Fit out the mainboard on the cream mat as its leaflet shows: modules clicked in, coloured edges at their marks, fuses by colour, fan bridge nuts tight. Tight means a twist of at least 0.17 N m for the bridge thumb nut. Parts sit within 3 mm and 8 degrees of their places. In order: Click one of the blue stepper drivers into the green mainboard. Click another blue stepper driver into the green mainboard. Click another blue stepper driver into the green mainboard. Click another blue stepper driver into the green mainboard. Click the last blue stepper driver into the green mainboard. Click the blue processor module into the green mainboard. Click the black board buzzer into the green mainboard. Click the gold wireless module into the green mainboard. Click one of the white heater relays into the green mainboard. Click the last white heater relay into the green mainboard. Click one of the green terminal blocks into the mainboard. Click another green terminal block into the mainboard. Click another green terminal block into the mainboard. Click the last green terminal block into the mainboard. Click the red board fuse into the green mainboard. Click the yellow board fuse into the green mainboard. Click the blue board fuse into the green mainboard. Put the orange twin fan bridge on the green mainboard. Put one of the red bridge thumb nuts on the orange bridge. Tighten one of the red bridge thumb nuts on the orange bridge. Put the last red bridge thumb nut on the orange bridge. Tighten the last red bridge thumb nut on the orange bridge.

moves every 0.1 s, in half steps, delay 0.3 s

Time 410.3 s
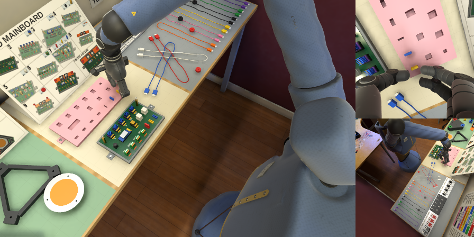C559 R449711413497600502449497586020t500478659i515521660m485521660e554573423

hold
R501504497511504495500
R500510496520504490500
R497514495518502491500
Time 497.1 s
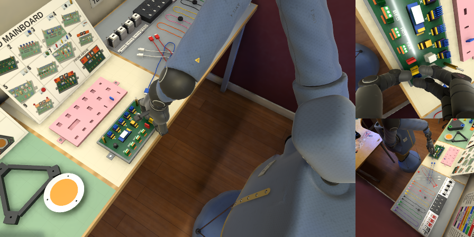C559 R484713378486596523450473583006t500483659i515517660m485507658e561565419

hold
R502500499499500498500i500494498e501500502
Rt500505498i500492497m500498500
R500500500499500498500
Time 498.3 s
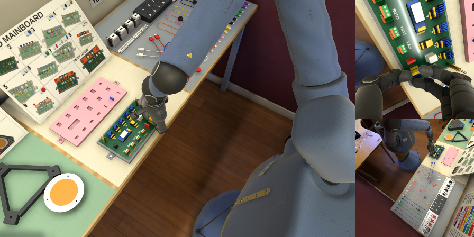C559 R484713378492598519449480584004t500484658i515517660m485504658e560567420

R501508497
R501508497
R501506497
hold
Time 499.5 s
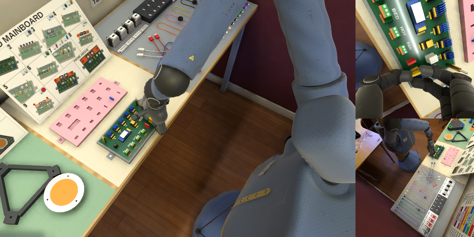C559 R483714378489597521450477583002t500485658i515518660m485503657e560566420

hold
hold
R501488497t500504498i500491496m500501501
R500474500
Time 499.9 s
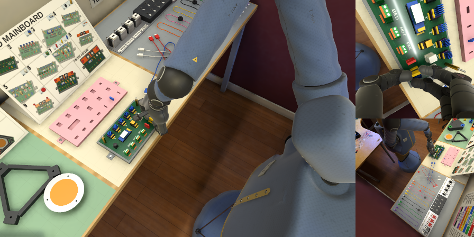C559 R484714378486597522451474583003t500485658i515517660m485503657e560566419

R493456507501500497500t500503499i500492497m500502501
R480444517500500496500e529484498
R459444537497500492500e520492502
R442452555495500489500i500493497e503504508
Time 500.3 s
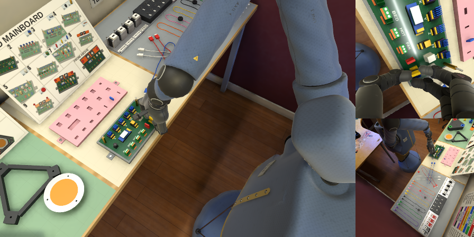C559 R483711378486596522451474583003t500484659i515517660m485503657e562565419

R428468566494500487500t500503498m500501501e479514508
R423484569494502487500e463520504
R425498568494502487500e448526500
R427510569496500486500
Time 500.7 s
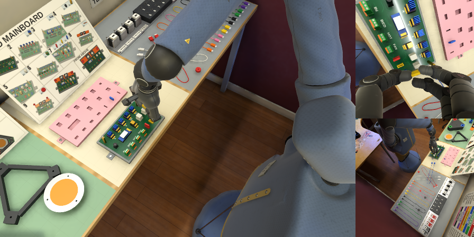C559 R476701386492598520449478583004t500484659i515517660m485504658e566563419

R429524568497500488500
R435538562495500489500
R451550547497500492500
R469556529500500496500
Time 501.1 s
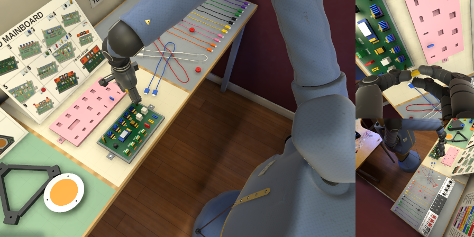C559 R460700401502599515448489584005t500483659i515517660m485505658e556568419

R486544511
R496528500
R501512497
hold
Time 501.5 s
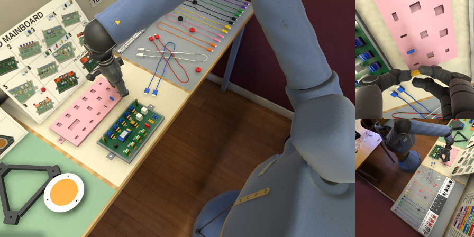C559 R450710412510599511447495585005t500483659i515517660m485505658e543577420

hold
hold
R501500497
R503504498502498499500
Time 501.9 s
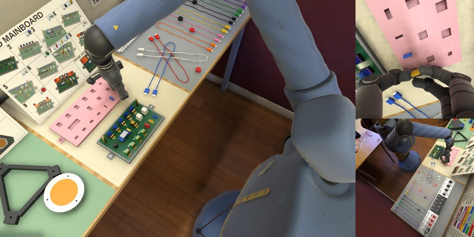C559 R449714413509599512447495585005t500483659i515517660m485505659e541579421

R503504498
R501502497
R501500497500498500500
hold
hold
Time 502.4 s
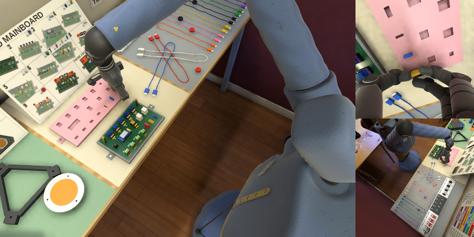C559 R449715413509599513446494584005t500483659i515517660m485505659e541580421

hold
R502498499i500494498
R502500499
R501500497501500502500m500501500
R501500497
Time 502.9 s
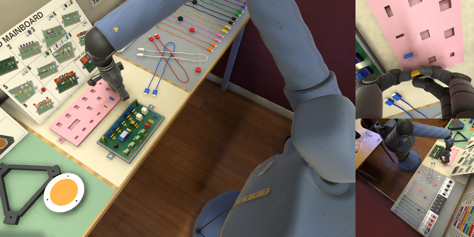C559 R449716413509599513446494584005t500483659i515517660m485505659e541580421

Ri500495498
hold
hold
Rt500502499i500497499
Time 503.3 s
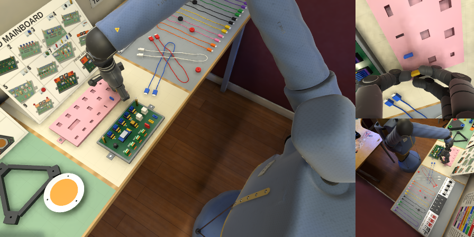C559 R449716413508599513446494584006t500483659i515517660m485506659e541580421

Rt500500501i500499500
Rt500498500i500501500m500502500
Rt500497500i500503500m500503500
Rt500496500i500504500m500505500
Rt500496500i500504500
Rt500496500i500504500
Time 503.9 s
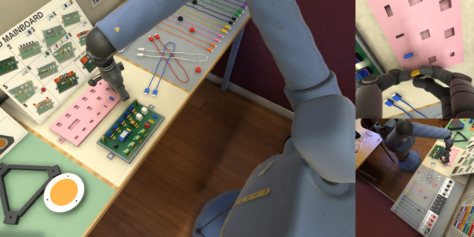C559 R449716413508599513446494584008t500482659i515518660m485507659e541580421

hold
Rt500495501i500505501m500509501
Ri500505501m500509501
R499496498m500508501
